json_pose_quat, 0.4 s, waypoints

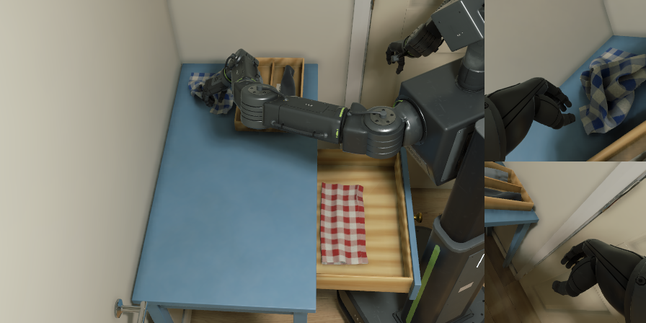R 428 -99 922, 0 0 -100, 99 -12 0, 34, tips 13 16 104, 18 62 105, 4 63 105, -10 63 102, -23 65 92. L 637 423 846, 2 4 -100, -53 -85 -5, 12, tips 12 -27 105, 18 -52 105, 3 -52 105, -11 -52 102, -23 -54 92. Base. Camera -579 772 2154, 58 -19 -79, -41 -91 -8
{"right": {"position": [0.428, -0.099, 0.922], "rotation": [0.000, 0.749, 0.663, 0.002], "gripper": 0.034, "thumb": [0.013, 0.016, 0.104], "index": [0.018, 0.062, 0.105], "middle": [0.004, 0.063, 0.105], "ring": [-0.010, 0.063, 0.102], "little": [-0.023, 0.065, 0.092]}, "left": {"position": [0.637, 0.423, 0.846], "rotation": [0.022, -0.960, 0.277, -0.006], "gripper": 0.012, "thumb": [0.012, -0.027, 0.105], "index": [0.018, -0.052, 0.105], "middle": [0.003, -0.052, 0.105], "ring": [-0.011, -0.052, 0.102], "little": [-0.023, -0.054, 0.092]}, "base": [0.000, 0.000, 0.000]}

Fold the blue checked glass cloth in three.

{"right": {"gripper": 0.033, "thumb": [0.013, 0.017, 0.104], "little": [-0.023, 0.064, 0.092]}, "left": {"position": [0.648, 0.417, 0.810], "rotation": [0.010, -0.967, 0.255, -0.003], "gripper": 0.025, "thumb": [0.012, -0.019, 0.105], "index": [0.018, -0.059, 0.106], "middle": [0.003, -0.059, 0.105], "ring": [-0.011, -0.060, 0.102], "little": [-0.023, -0.061, 0.092]}}
